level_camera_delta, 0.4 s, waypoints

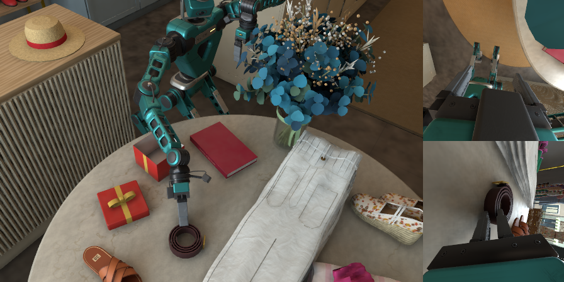R -49 991 592, 12 56 -82, 8 -83 -55, 19. L 169 796 1284, 0 100 0, -59 0 -81, 94. Camera 1800, 3 72 69, 100 -4 0

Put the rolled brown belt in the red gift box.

R500502505501500500499 L500500500
